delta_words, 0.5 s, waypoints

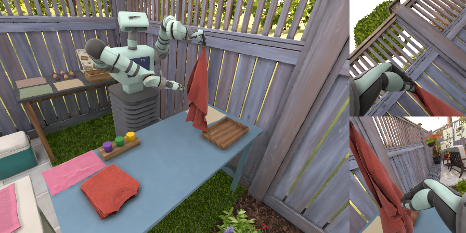R 56 397 966, 57 44 69, 77 1 -64, 0, tips 12 37 105, 19 43 106, 3 41 105. L 169 163 1026, 55 76 35, -64 65 -41, 0, tips 13 -35 106, 18 -43 106, 4 -40 106. Base. Camera 775, 2 53 85, 100 -4 0

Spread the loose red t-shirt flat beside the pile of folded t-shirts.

R left 1 near 3 tipnear 1 cw 1t500503499i500497499m500500500 L near 1 tipaway 0t504466484i497521490m500510494 B500500500
